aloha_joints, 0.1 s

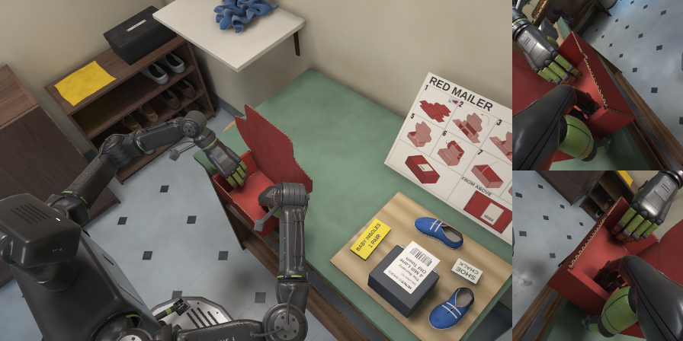R joints 78 33 -66 82 97 -79 -46, 528 -98 20, 8 -7 -99, 0 100 -7, 52, tips 15 14 124, 21 81 125, 4 81 125, -13 81 121, -27 83 110. L joints 75 35 -62 87 95 -79 -47, 517 101 27, 15 5 -99, 4 100 5, 31, tips 16 -27 123, 21 -72 125, 4 -74 125, -12 -71 122, -27 -73 109. Torso joints 241. Base. Camera 222 -609 1025, 30 54 -79, 74 -66 -17
[1.313, 0.611, -1.078, 1.524, 1.659, -1.378, -0.821, 0.32, 0.016, -0.027, 0.123, 0.021, -0.072, 0.125, 0.004, -0.074, 0.125, -0.012, -0.071, 0.122, -0.027, -0.073, 0.109, 1.356, 0.572, -1.146, 1.425, 1.695, -1.376, -0.799, 0.54, 0.015, 0.014, 0.124, 0.021, 0.081, 0.125, 0.004, 0.081, 0.125, -0.013, 0.081, 0.121, -0.027, 0.083, 0.110, 0.241, 0.000, 0.000, 0.000]

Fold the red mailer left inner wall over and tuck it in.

[1.312, 0.615, -1.083, 1.525, 1.650, -1.382, -0.819, 0.11, 0.017, -0.035, 0.122, 0.021, -0.065, 0.124, 0.004, -0.069, 0.125, -0.013, -0.067, 0.122, -0.027, -0.069, 0.109, 1.349, 0.568, -1.167, 1.424, 1.671, -1.378, -0.797, 0.56, 0.015, 0.014, 0.124, 0.022, 0.083, 0.125, 0.004, 0.081, 0.125, -0.013, 0.081, 0.121, -0.027, 0.083, 0.109, 0.240, 0.000, 0.000, 0.000]
